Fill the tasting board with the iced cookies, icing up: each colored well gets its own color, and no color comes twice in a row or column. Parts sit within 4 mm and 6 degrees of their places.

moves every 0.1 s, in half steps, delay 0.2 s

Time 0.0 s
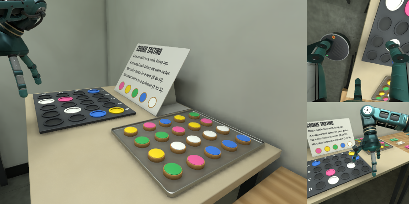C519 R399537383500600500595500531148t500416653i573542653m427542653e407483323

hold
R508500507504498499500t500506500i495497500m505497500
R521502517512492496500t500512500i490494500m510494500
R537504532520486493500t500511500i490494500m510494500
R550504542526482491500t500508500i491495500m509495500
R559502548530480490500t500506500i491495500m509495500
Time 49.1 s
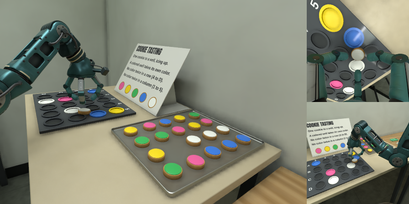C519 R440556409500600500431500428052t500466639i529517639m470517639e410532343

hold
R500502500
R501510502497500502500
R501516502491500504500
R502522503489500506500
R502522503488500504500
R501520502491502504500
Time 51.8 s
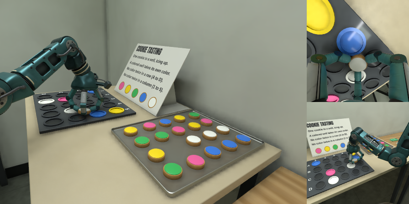C519 R440568409496599489431489428040t500472636i524514636m474515636e410532344

hold
R501492502
R501484502
R501480502
R501480502503500500500
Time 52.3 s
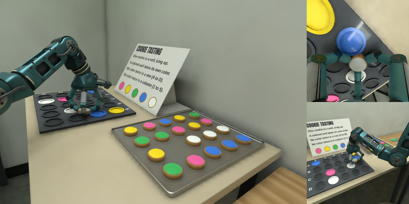C519 R440567409496599489431489428040t500472636i524514636m475515636e410532345

R500476500509500496500
R499474498515500493500
R498478497515500493500
R499484498512500496500
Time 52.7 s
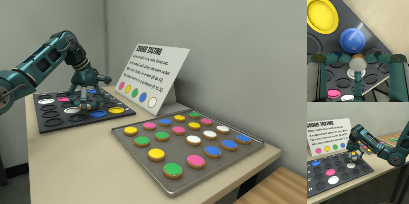C519 R441563410497600492431492428040t500472636i524514636m475515636e410532345

hold
hold
hold
R511492494500504500500
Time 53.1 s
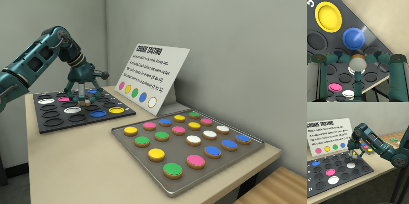C519 R440560409500600501431500428040t500472636i524514636m475515636e409533341

R522484486500508500500
R542478476500516500500
R561480464498524501500
R582482453498530501500
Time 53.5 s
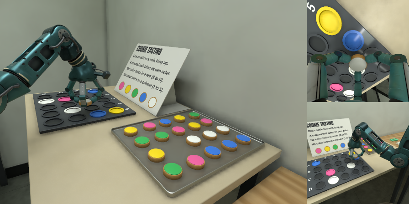C519 R443558408500600501428500430040t500472636i524514636m475515636e410533342

R596486444499534498500
R601488441499538498500
R601492441499538498500
R602494440499538498500
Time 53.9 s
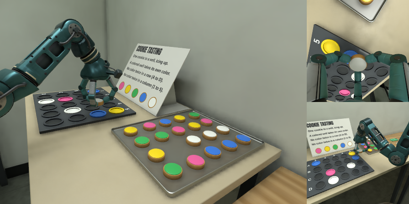C519 R458555400499600501417500445040t500472636i524514636m475515636e413532343

R602498440499538498500i494498498m507497497
R601502441499538498500
R601504441499538498500i494498498m508497497
R601506441499536498500i494498498m508497497
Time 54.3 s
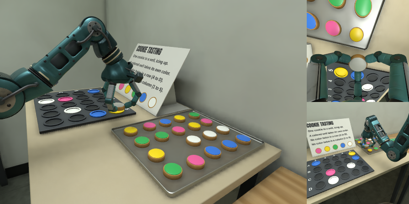C519 R481553386499600500404499473040t500472636i524514636m475515636e423530344

R601510441499536498500i494498498m507497497
R599516442499538498500i494498498m507497497
R598522443499536498500i494498497m507497497
R587528449499532498500t500503499i494498497m508497497
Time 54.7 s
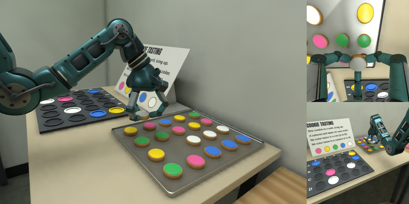C519 R502555374499600500400499499040t500472636i524514636m475515636e435527345

R576534457500528497500i494498497m508497497
R554538469500520497500i494498498m508497497
R535540481499514498500i494498498m508497497
R518534491i494498498m508497497
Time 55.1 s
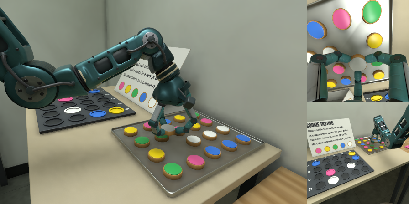C519 R519561364499600500402499521040t500472636i524514636m475514636e444523344

R509524498i494498497m508497496
R501518502500500497500t500502499i495498498m507498497
R498518501i495499498m506498497
R497516500i495499498m506498497
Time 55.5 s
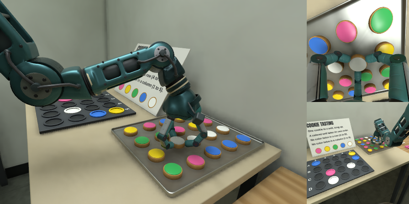C519 R523567362499600500403499525040t500472636i524514636m475514636e445522344

R500512500i496499499m505498498
Rt500501500i499500500m502499500
Rt500499500i501500500m499500500
Rt500498500i501501500
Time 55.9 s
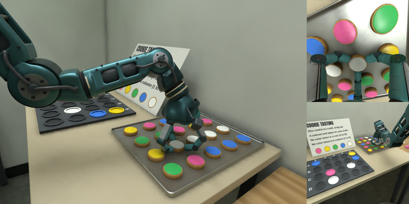C519 R523570362500600500403500525040t500472636i524514636m475515636e444523344

Rt500498500i502501500m499501500
hold
Rt500498500m498501500
Rt500497501i503502502m497502502
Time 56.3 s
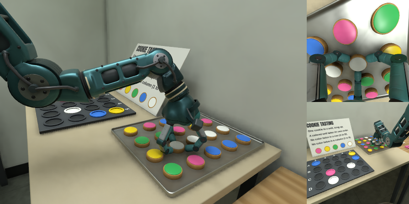C519 R523570362500600500403500525044t500470637i526515637m473515637e444523344

R500498500t500498500i501501500m499501500
R500496500t500498501i503502502m498501502
R500492500t500499501i502501502m499501502
R500482500
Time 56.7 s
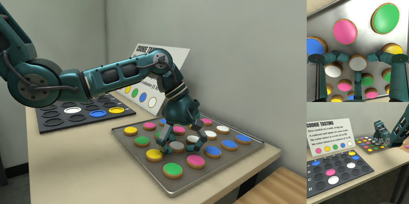C519 R523570362500600500403500525049t500467637i528516637m471517638e444523344

R500472500
R500460500
R500450500
R500456500
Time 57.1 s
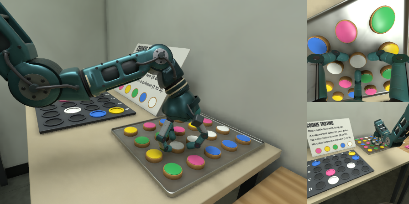C519 R523566362500600500403500525052t500466638i530517640m470517640e445522344

R500470500
R498486501
hold
hold
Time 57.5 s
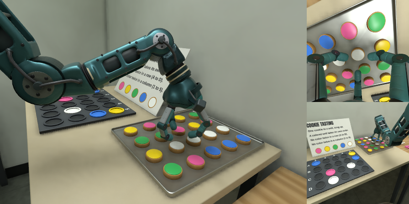C519 R523558362500600500403500525052t500466638i530517640m470517640e446521345

R500500500
Rt500499501
Rt500493506i505503505m495503505
Rt500480512i519511512m481511512
Rt500465514i532518513m468518513
Rt500462507i530518507m470518507
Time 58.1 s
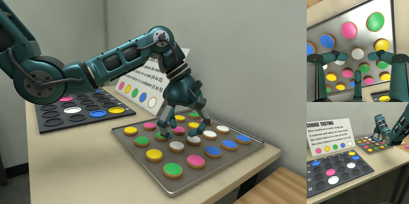C519 R523558362500600500403500525061t500462643i534519643m466519643e447521345

Rt500473501i524514500m476514500
Rt500486499
Rt500494499
Ri502501500
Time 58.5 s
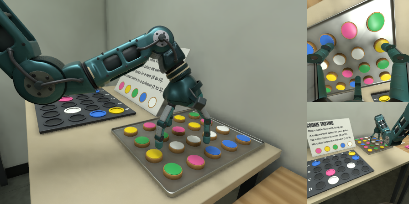C519 R523558362500600500403500525144t500419653i570540653m430540653e447521345

hold
Rt500510500i495497500m504498500
R500498500t500514500i490494500m509495500
Ri490494500m510494500
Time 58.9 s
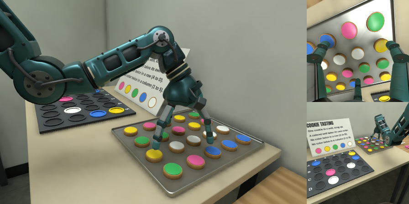C519 R523558362500600500403500525148t500416652i573542652m427542652e447521345

Rt500507500i490494500m510494500
Rt500505500i490494500m510494500
Rt500504500i490494500m510494500
Rt500505500i490494500m510494500
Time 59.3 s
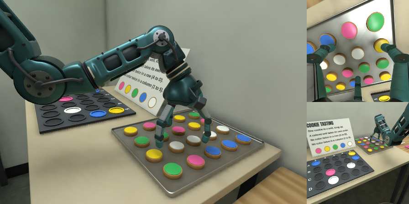C519 R523558362500600500403500525124t500430653i561535653m438536653e447521345

Rt500506500i490494500m510494500
Rt500508500i490494500m510494500
Rt500508500i490494500m510494500
Rt500508500i490494500m510494500
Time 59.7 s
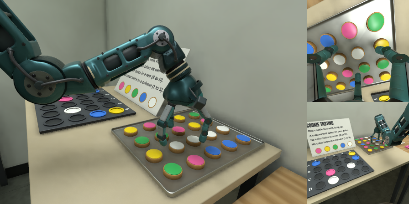C519 R523558362500600500403500525097t500438653i547527653m453527653e447521345

Rt500508500i490494500m510494500
Rt500508500i491495500m510494500
Rt500511500i495497500m505497500
Rt500512500i497498500m504498500
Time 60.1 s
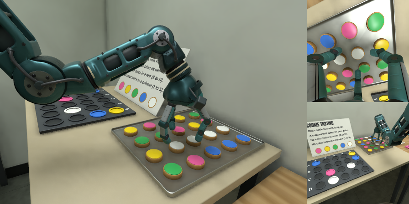C519 R523558362500600500403500525071t500449653i535520653m465520653e447521345

Rt500512500
Rt500502499i494497498m506497498
Rt500501500i499500500m501500500
Rt500502500
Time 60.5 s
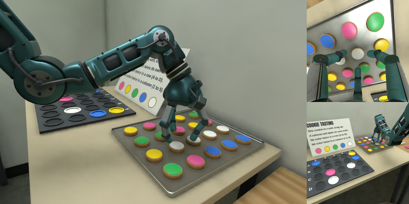C519 R523558362500600500403500525055t500463653i531518653m470517653e447521345

hold
hold
hold
hold
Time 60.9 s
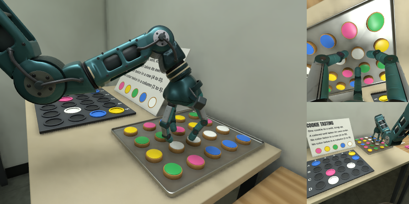C519 R523558362500600500403500525052t500465652i530517653m471517653e447521345

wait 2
R500502500
hold
R500504500
hold
R500502500
R500502500
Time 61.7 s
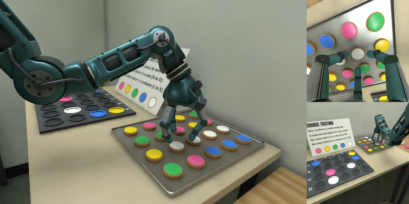C519 R523558362500600500403500525052t500465652i530517653m471517653e447521345

hold
R500502500
R500502500
hold
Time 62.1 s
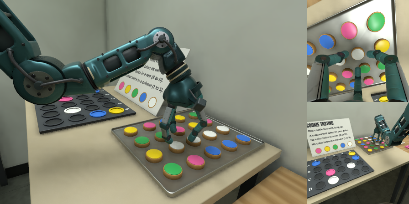C519 R523559362500600500403500525052t500465652i530517653m471517653e446521345

R500502500
R500504500
hold
hold
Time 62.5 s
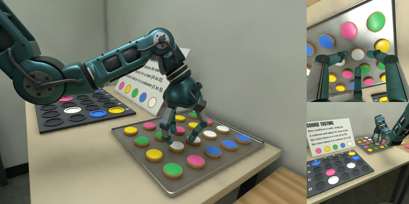C519 R523559362500600500403500525052t500465652i530517653m471517653e446521345

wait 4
R500518500
R499536498
R497538500
R500524500t500503500i497498500m503499500
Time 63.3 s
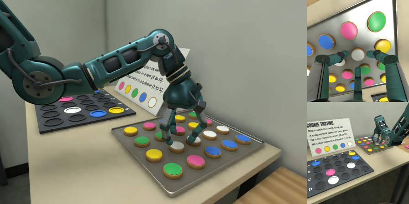C519 R523562362500600500403500525052t500465652i530517653m471517653e445522344

R501512502500500500500t500505500i495497500m505497500
R500506500t500505500
Rt500501500i499499500m501499500
Rt500504499i495497498m505497498
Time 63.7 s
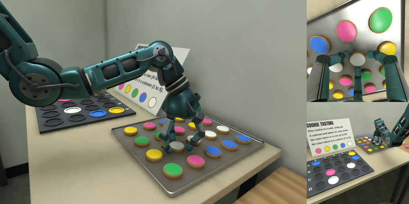C519 R522567362500600500403500525045t500469652i527515653m474515653e445522344

Rt500507497i491495496m509495496
R500498500t500509497i489494496m511493496
R500490500
R500478500
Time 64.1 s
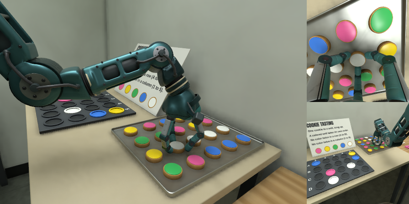C519 R523567362500600500403500525040t500471652i524514652m476514652e445522344

R500468500
R500466500
R500478500
R500490500
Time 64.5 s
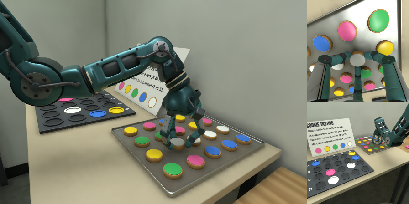C519 R523562362500600500403500525040t500471652i524514652m476514652e446522344

hold
hold
R489494506500498500500
R477486513500494500500
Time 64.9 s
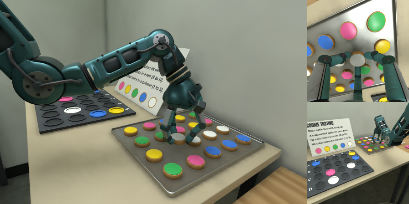C519 R523560362500600500403500525040t500471652i524514652m476514652e446521344

R455482524500488500500
R438480534500484500500
R417482546500480500500
R404484553500476500500
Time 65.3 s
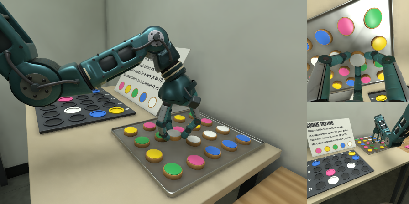C519 R516557365500600500402500520040t500471652i524514652m476514652e441524345

R398486555500476503500
R398488555500474503500
R400490556501474502500
R398492558501474502500
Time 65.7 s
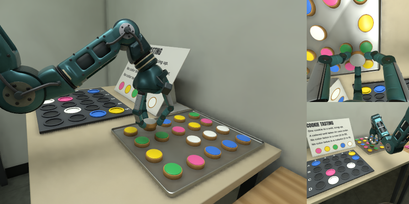C519 R497554375500600500400500504040t500471652i524514652m476514652e429529345

R397492556500474503500
R397494556500474503500
R398496558501476502500
R398498558501474502500
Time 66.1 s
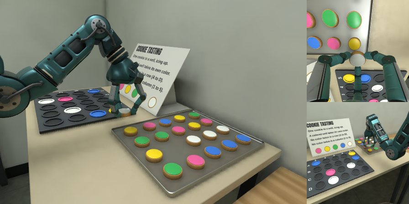C519 R476552387500600500401500485040t500471652i524514652m476514652e419531345

R398500558501474502500
R398502558501474502500
R398504558501476502500
R398508555500476503500
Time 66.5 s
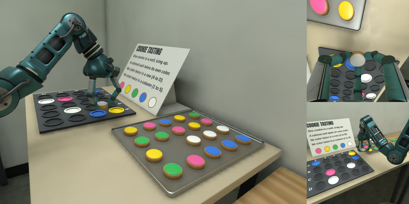C519 R455551398500600500406500467040t500471652i524514652m476514652e412532345

R408512550500476503500
R421514545501478502500
R438518537501484502500
R453522528501490502500
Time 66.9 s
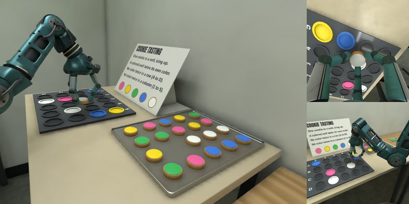C519 R435553409500600500413500451040t500471652i524514652m476514652e408532346

R472522516501494502500
R488518507500496500500
R496510501
hold
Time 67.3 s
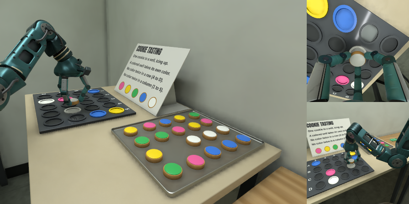C519 R427557413500600500416500446040t500471652i524514652m476514652e406532346

R500500500501500502500
hold
hold
R500508500
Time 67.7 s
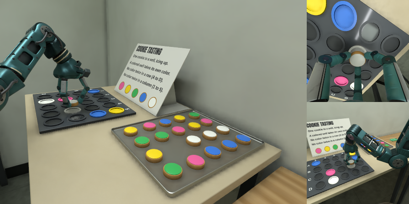C519 R426558414500600500416500445040t500471652i524514652m476514652e406532346

R501518502
R502524499
R502522499m510493496
R500518500
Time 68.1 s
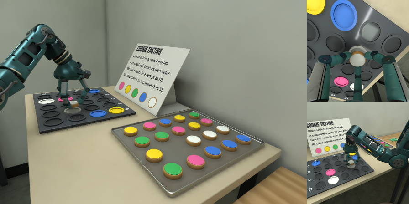C519 R427561414500600500416500445040t500471652i524514652m476514652e406532345

R500514500t500506498i493496498m507495497
Rt500502499i498499499m503498499
Rt500499500i501500500m499500500
Rt500499500m499501500
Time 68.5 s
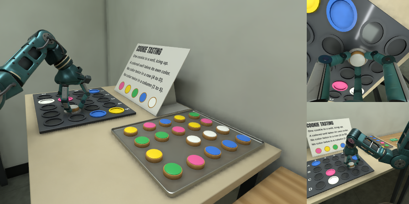C519 R427564414500600500416500445040t500471652i524514652m476514652e406532344

Rt500498500i502501500m498501500
Rm498501500
Ri502501500
hold
Rt500499500i502501500m497502501
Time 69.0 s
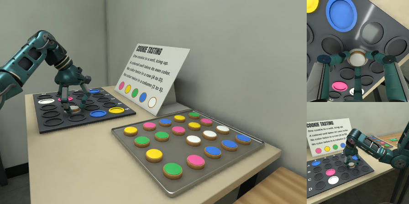C519 R427564414499600500416500445045t500468652i526515652m474515652e406532344

R500496500m496502501
R500492500
R500484503i501501500m497502500
R503476500t500499500
R515470496500506500500i501501500
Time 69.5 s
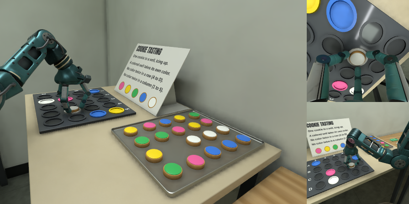C519 R427563413499600500416500445050t500467652i528516652m470517653e406532344

R528466491500514500500t500499500
R549472485500524500500
R564478482500532500500
R574486479499538498500
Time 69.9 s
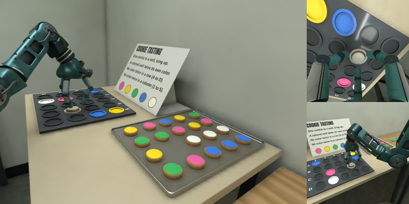C519 R432556412500600500412500453052t500466652i529517652m469518652e408532347

R576490477499538498500
R574494479499538498500
R574494479500536500500
R574498479500536500500
